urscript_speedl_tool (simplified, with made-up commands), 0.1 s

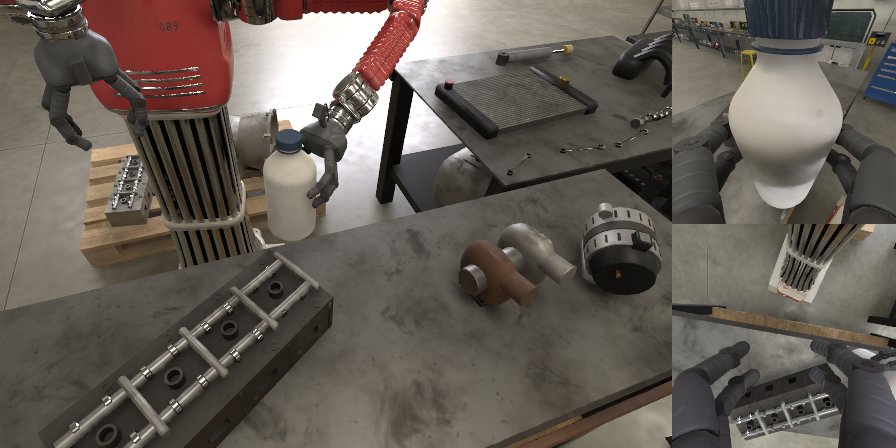R -344 360 528, -3 100 5, 86 0 51, 67, tips 18 -46 147, 18 38 147, -18 38 147, -18 -38 147. L -65 493 554, -50 36 -78, -84 -1 54, 86, tips 18 52 147, 18 -50 147, -18 -50 146, -18 51 146. Camera 1595, 3 73 68, 100 -3 0

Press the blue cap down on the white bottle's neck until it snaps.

right: speedl(in_tool([0.040, 0.019, 0.070, 0.06, 0.01, -0.43]), a=5)
right: rq_move(143)
right: set_thumb([0.000, 0.029, 0.000])
right: set_index([0.000, -0.032, 0.000])
right: set_middle([0.000, -0.032, 0.000])
right: set_ring([0.000, 0.032, 0.000])
left: speedl(in_tool([0.019, 0.171, 0.149, -0.60, -0.02, 0.23]), a=5)
left: rq_move(111)
left: set_thumb([0.000, 0.000, 0.000])
left: set_index([0.000, 0.000, 0.000])
left: set_middle([0.000, 0.000, 0.000])
left: set_ring([0.000, 0.000, 0.000])
